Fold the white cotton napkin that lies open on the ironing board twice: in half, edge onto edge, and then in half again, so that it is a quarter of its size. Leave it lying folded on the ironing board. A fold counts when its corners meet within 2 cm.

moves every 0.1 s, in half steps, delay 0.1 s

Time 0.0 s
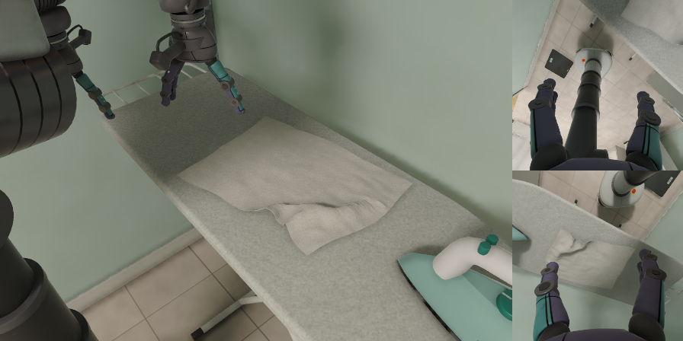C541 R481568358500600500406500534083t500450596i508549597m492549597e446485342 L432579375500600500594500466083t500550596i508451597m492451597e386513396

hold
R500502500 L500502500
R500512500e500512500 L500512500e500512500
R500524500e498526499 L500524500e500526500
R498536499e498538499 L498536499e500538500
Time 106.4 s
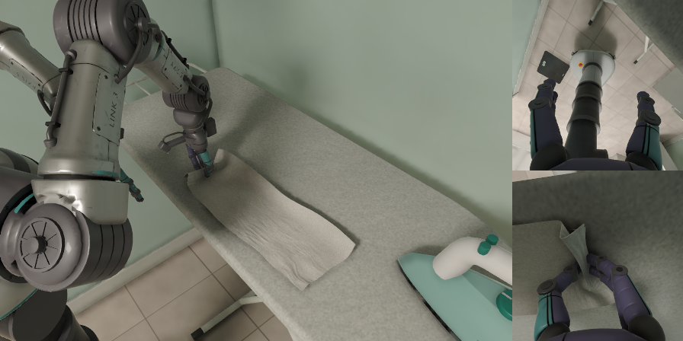C541 R467630398500600501439499580002t500481595i508493595m492494595e455545362 L432622375500600500594500466083t500550596i508451597m492451597e386556396

R507468488
R507472491
R505482494
R502492497
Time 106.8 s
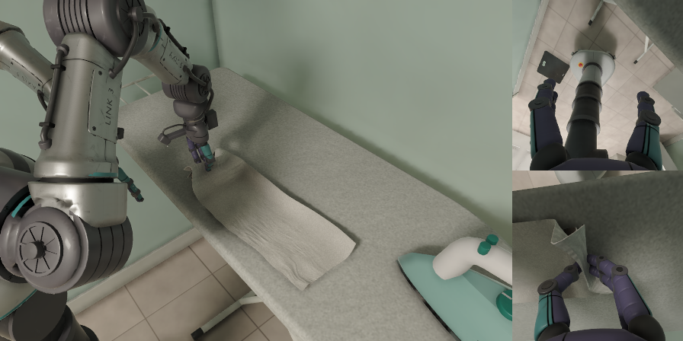C541 R468623396500600502439499579002t500481595i508493595m492495595e456540358 L432621375500600500594500466083t500550596i508451597m492451597e386556396

hold
hold
R507492491
R519484479
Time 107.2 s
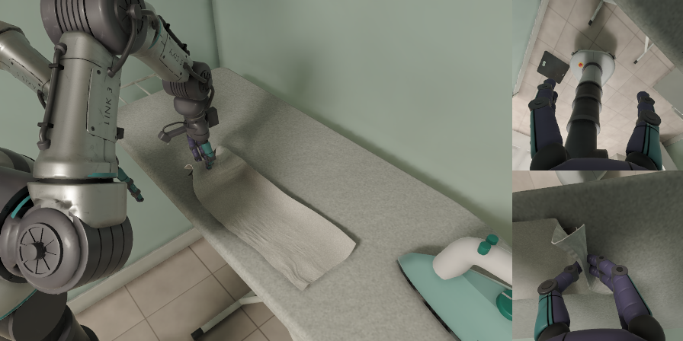C541 R469623395500600501439499580002t500481595i508493595m492495595e456540358 L432622375500600500594500466083t500550596i508451597m492451597e386556396

R530474465500502500500
R539468457
R543464452497502500500
R545464449
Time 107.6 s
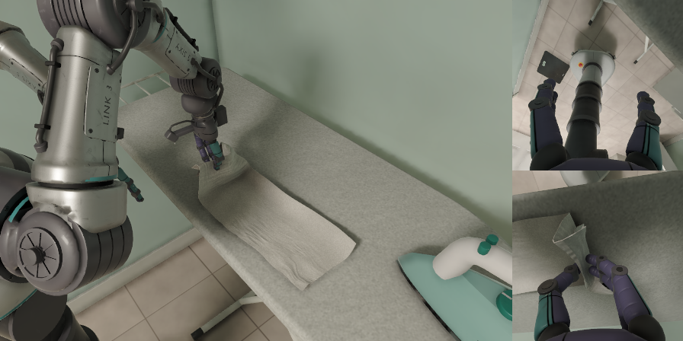C541 R475618389500600502440499580002t500481595i508493595m492495595e459535352 L432622375500600500594500466083t500550596i508451597m492451597e386556396

R546468448500502500500
R548474446500504500500
R549482444
R550488443498502499500
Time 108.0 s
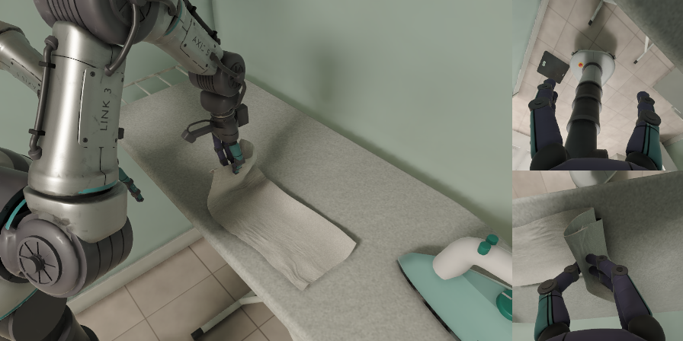C541 R484611378499600501442499581002t500481595i508493595m492495595e465530343 L432622375500600500594500466083t500550596i508451597m492451597e386556396

R549496444498502499500
R548504446498504499500
R545514449
R542524454500504500500
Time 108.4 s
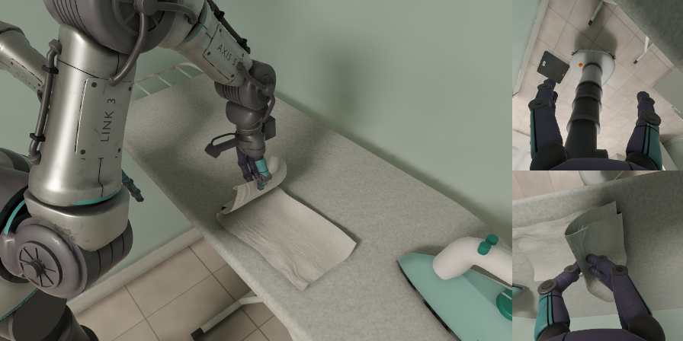C541 R496611364500600500444500583002t500481595i508493595m492495595e472528334 L432622375500600500594500466083t500550596i508451597m492451597e386556396

R535534462
R528540468
R523544475498502499500
R519544479
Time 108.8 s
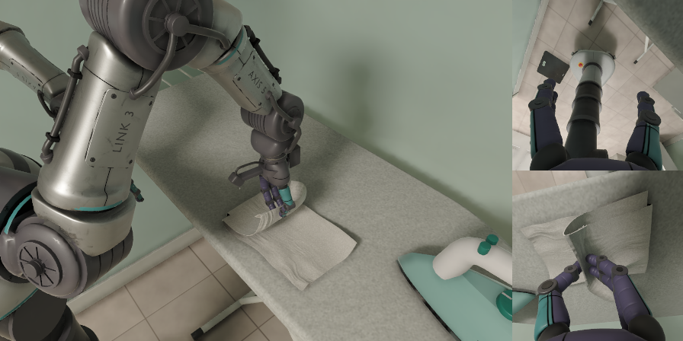C541 R503618357500600500445500583002t500481595i508493595m492495595e480532333 L432622375500600500594500466083t500550596i508451597m492451597e386556396

R515540484
R510530487
R506516492
hold
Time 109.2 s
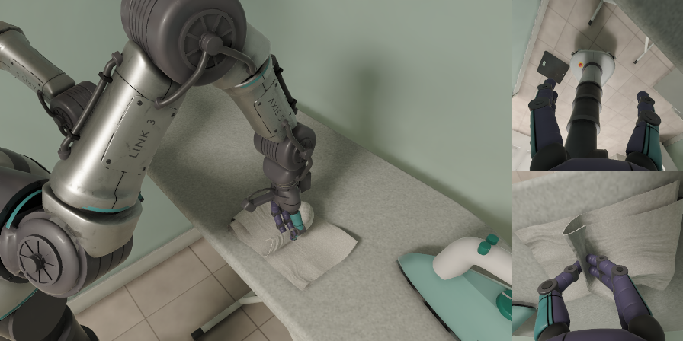C541 R506626353500600500445500584002t500481595i508493595m492494595e485535335 L432622375500600500594500466083t500550596i508451597m492451597e386556396

hold
hold
R504500495
R509500489
hold
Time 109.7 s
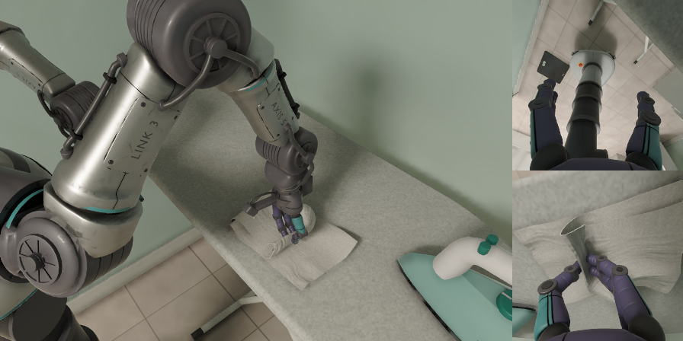C541 R507626353500600499445500584002t500481595i508493595m492494595e485535334 L432622375500600500594500466083t500550596i508451597m492451597e386556396

hold
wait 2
Rt500507499i500499499m500498499
Rt500501500i500513502m500512502
Rt500493501i500525503m500528503
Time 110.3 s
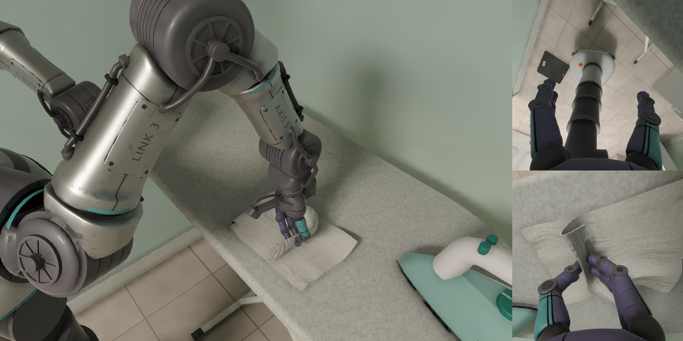C541 R507626352500600500445500584002t500481595i508494595m492495595e486535334 L432622375500600500594500466083t500550596i508451597m492451597e386556396

Rt500490500i500531501m500530501
Rt500491501i500525500m500524500
Rt500495500
hold
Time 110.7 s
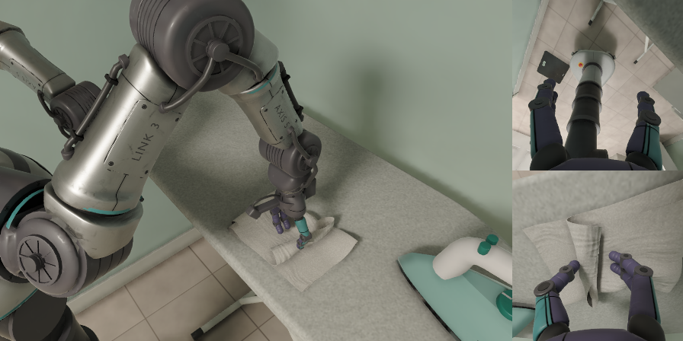C541 R507626352500600500445500584037t500474596i508521598m492522597e486535334 L432622375500600500594500466083t500550596i508451597m492451597e386556396

hold
hold
hold
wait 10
R515498504497502498500
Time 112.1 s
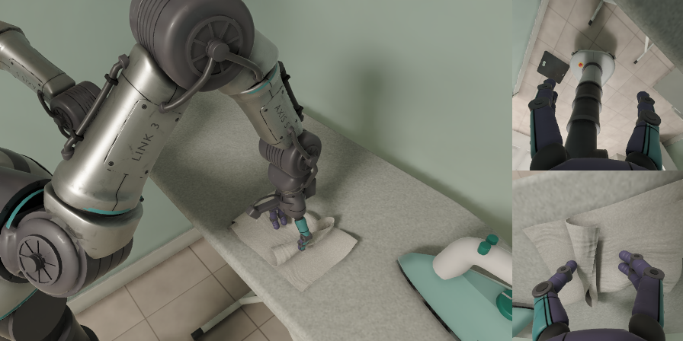C541 R507626352500600500445500584045t500472596i508528597m492528597e486535334 L432622375500600500594500466083t500550596i508451597m492451597e386556396

R528496509491504495500
R536496513486506492500e492514539
R540498514485506490500e491518544
R541498509485504490500
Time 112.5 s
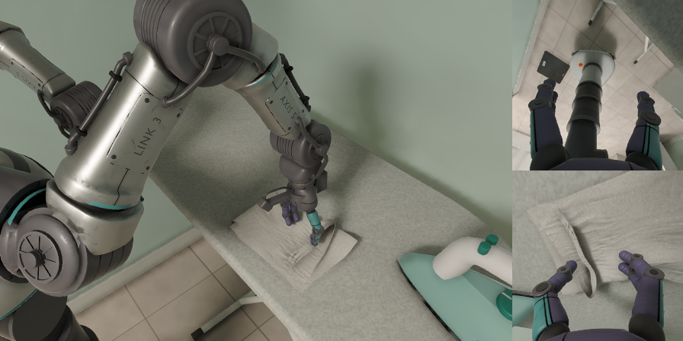C541 R515626354505599491449511585045t500472596i508528597m492528597e484538341 L432622375500600500594500466083t500550596i508451597m492451597e386556396

R538500504485506490500
R531500494486506492500
R522502482488506493500
R515502474492510494500
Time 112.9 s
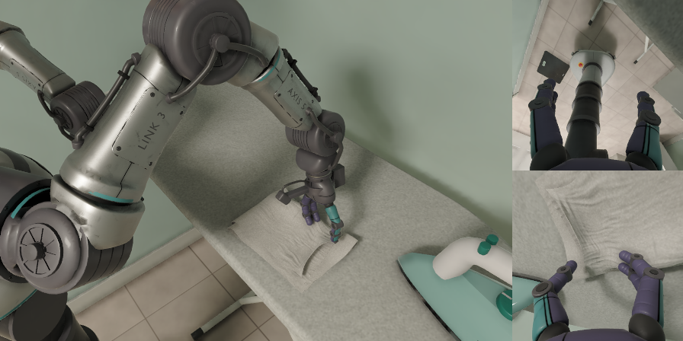C541 R521626354510598481453521586045t500472596i508528597m492528597e484541345 L432622375500600500594500466083t500550596i508451597m492451597e386556396

R511500473495512496500
R507500475498512499500
R505498478497510500500
R503498487
